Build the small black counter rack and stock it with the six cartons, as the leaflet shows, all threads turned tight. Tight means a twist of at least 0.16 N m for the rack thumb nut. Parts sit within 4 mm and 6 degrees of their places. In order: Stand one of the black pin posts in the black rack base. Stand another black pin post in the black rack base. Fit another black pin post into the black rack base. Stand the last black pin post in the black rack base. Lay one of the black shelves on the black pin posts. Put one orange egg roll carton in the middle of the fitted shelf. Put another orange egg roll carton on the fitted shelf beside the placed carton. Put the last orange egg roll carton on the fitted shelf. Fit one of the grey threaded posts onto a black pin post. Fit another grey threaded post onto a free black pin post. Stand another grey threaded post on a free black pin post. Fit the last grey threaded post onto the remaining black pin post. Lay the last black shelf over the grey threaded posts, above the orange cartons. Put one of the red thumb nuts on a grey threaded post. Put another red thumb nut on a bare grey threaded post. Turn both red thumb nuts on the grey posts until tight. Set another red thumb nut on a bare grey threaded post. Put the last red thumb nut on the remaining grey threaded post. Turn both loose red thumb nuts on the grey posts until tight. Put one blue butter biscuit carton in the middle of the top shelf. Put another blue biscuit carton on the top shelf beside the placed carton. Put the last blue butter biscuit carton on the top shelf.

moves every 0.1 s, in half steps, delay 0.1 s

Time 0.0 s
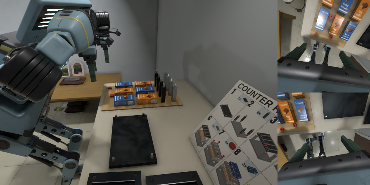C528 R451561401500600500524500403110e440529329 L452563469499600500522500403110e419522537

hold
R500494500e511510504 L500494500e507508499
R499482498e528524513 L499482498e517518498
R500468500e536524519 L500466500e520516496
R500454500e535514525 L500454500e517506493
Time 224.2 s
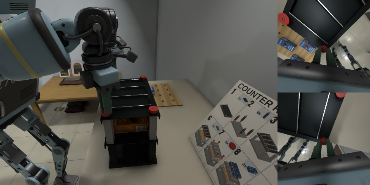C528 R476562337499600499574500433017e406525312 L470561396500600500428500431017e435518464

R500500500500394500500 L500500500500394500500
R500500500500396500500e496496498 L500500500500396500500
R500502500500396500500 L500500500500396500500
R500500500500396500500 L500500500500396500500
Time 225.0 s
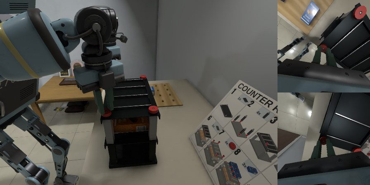C528 R476562337499600500557501582017e406525312 L470561396500600500579501438017e435516464

R501500502500394500500 L501500502500396500500
R500498500499394498500 L500498500500396500500
R500500500499402498500 L499500498500402500500e497492500
R500510497500442500500 L500508500500440500500
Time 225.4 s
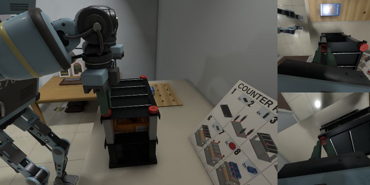C528 R476561337499600499492501600017e406525312 L470561396499600501600501501017e434514464

R500514500500488500500 L500514500500488500500
R500512500501542502500 L500512500500542500500
R501510502501586502500 L500510500500586500500
R503510500501606502500e497502497 L503510500501606502500e503508503
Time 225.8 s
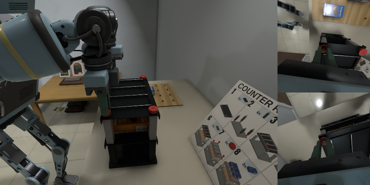C528 R476562337499600500516500599017e406526312 L470562396500600500597500478017e435515464

R501510502501610502500e502500499 L503510500501610502500e500506500
R501510502501610502500e497504497 L503510500500610500500e506510500
R503510500501610502500e503504500 L503510500500610500500e507512502
R503510500501610502500e500506500 L503510500501610502500e506512500
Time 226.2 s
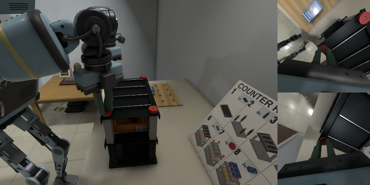C528 R476562337499600500583501556018e406525311 L470562397500600500550500413017e435516464

R503510500501610502500e500506500 L503510500501610502500e506512500
R503510500501610502500e503504500 L503510500500610500500e504510502
R503510500500610500500e502504499 L503510500500610500500e504510502
R503510500500610500500e502504499 L503510500500610500500e506510500
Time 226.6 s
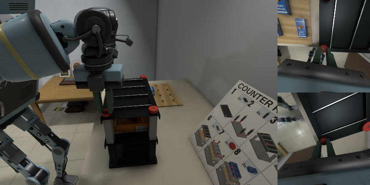C528 R476562337500600500597500477018e406525311 L470562397500600500471500404017e435518464

R503510500501610502500e500504500 L504510499500610500500e504510502
R503510500501610502500e500504500 L504510499500610500500e504510499
R504512499501610502500e500506500 L502510499501610502500e503512500
R504512499501610502500e500506500 L502510499501610502500e502508499
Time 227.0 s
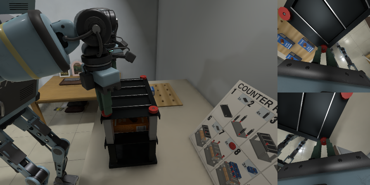C528 R476562337500600500549500413018e406526311 L470562397499600500410499456017e436519464

R503512500501610502500 L503510497500610500500e503510497
R502512499501610502500 L503510497500610500500e501508502
R502512499501610502500 L502510499500610500500e503508500
R504512499501610502500 L502510499500612500500e503508500
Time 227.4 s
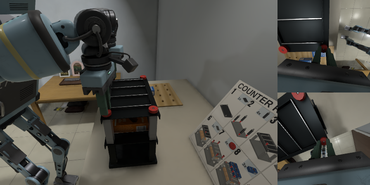C528 R476562337499600500470499405017e406526311 L470562397500600500407500536017e436520464

R504510499501610502500 L502510499501610502500e502510499
R502512499501610502500 L502510499501610502500e500506500
R502512499500610500500 L500510497500610500500
R502512499500610500500 L500510497500610500500
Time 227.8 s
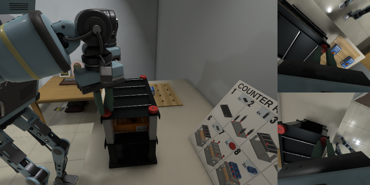C528 R476562337500600500410499457017e406526312 L470562397500600500463500593017e436521464

R502512499501610502500 L502510499501610502500
R503512497501610502500 L502510499501610502500e502506499
R502512499501612502500e499502498 L502510499501610502500e503504503
R502512499501610502500 L502510499500610500500e501506504
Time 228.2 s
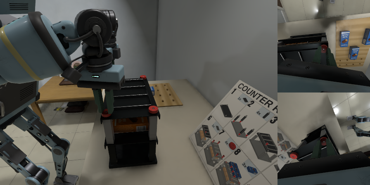C528 R476562337499600500407500537017e406527312 L470562397500600500543500590017e436522464

R502512499500602500500 L502510499501604502500e500504500
R502512499498566501500 L502510499501566502500e500506500
hold
hold
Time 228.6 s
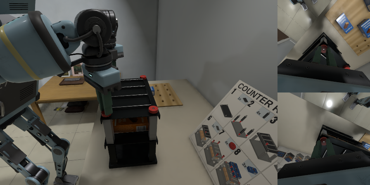C528 R476562337499600499435500576017e406526312 L470562397500600500580500559017e436522464

hold
R502504499500486500500 L502502499500486500500
R502498499500466500500 L500496500500466500500
R500496500500436500500 L500496500500436500500
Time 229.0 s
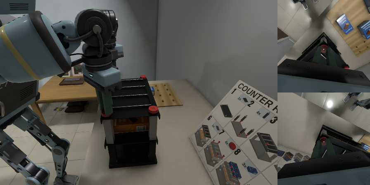C528 R477562337499600499426500568017e406526312 L470561396500600500572500569017e436522464

R500496500500408500500 L500496500500408500500
R498500501500396500500 L500500500500398500500e499494498
R500502500500396500500 L500500500500396500500
R502502499500396500500e496494498 L501500502500394500500
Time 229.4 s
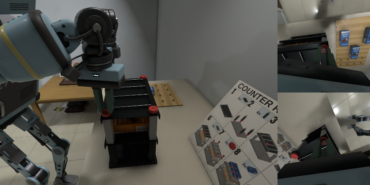C528 R476562337499600500400499500017e406526312 L470561396500600501507499600017e436521464

R500502500500394500500 L500502500500394500500
R500500500500396500500 L500502500500396500500e498494501
R500500500500396500500 L500502500500396500500
R500500500499396498500 L500500500500396500500
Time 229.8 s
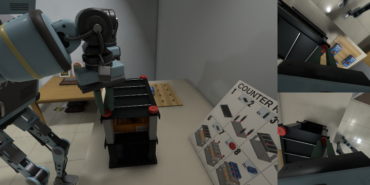C528 R476562337499600500430499428017e406526312 L470561397499600501433499574017e436520464

R500500500499394498500 L500500500500394500500e498494501
R500502500500394500500 L500500500500394500500
R500500500500396500500e496494498 L500500500499396498500
R500500500500396500500 L500502500500396500500
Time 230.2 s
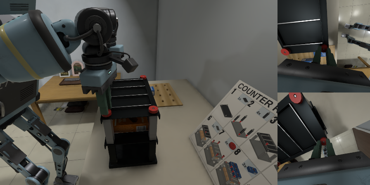C528 R476562337499600500504500400017e406526312 L470561396500600500400500503017e436519464

R500500500500396500500 L500502500500396500500
R500504500500394500500 L500502500500394500500e498494501
R500500500499396498500 L500500500500396500500
R500500500499396498500e499496498 L500500500500396500500
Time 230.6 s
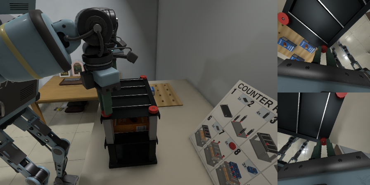C528 R476562337499600500574500433017e406526312 L470561397500600501428500431017e435518464

R500500500500394500500 L499500498500394500500
R500500500500396500500 L500500500499394498500e498490504
R500502500500396500500 L500500500499396498500
R500500500500394500500 L501498502500396500500
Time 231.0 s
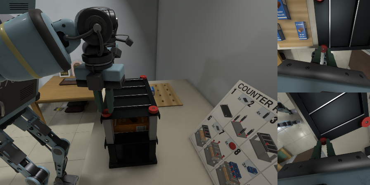C528 R476562337499600500600501506017e406525312 L470561397500600501500501400017e435517464

R500502500499394498500e497496497 L500502500498396501500e502494499
R500502500499396498500 L500502500500396500500
R500498500500396500500 L500500500500394500500
R500500500500396500500 L499498498500394500500e497490500
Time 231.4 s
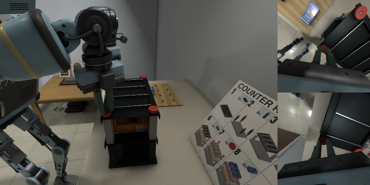C528 R476562337499600499564501577017e406525312 L470561397499600501572501431017e435516464

R500502500500396500500 L500500500500396500500
R500500500502394499500 L500500500500396500500
R500500500502402499500e502496499 L500502500499402498500e498490501
R500508500500440500500 L500508500499440498500
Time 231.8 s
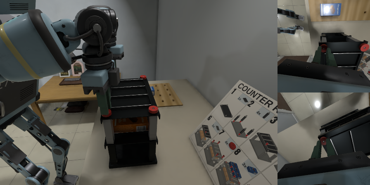C528 R476562337499600500492500600017e406525312 L470561396499600500600501502017e434514464

R500512500500488500500 L500512500500488500500
R502510499500542500500 L501510502500542500500
R502512499500586500500 L503510500501588502500
R502512499500606503500e500502500 L503510500501606502500e502510499
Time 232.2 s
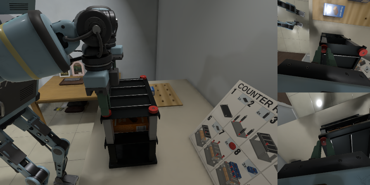C528 R476562337500600500516500599017e406526311 L470562397499600500597501477017e435515464

R502512499501610502500 L502510499500610500500e503508500
R501512502501610502500 L503510500500610500500e503510503
R502512499501612502500 L503510500502610499500e504512499
R503512500501612502500 L503510500502610499500e504512499
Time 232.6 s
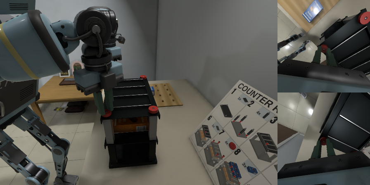C528 R476562337500600500583501556017e406525311 L470562397500600500550500413017e435516464

R503512500501610502500 L503510500501610502500e503514500
R503512500501610502500 L503510500501612502500e503514500
R503512500501610502500 L503510497500610500500e503512500
R503512500501610502500 L503510497500610500500e503508497
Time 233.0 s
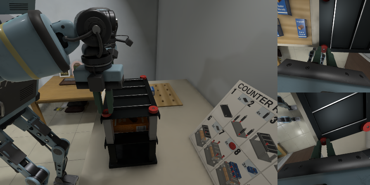C528 R476562337499600500594500467017e406525311 L470562397500600500461500408017e435518464

R503512500501610502500 L502510499501610502500e502508499
R502512499501610502500 L502510499501610502500e502508499
R502512499501610502500 L503510497500610500500e503512500
R503510500500610503500 L503510497500610500500e503512500
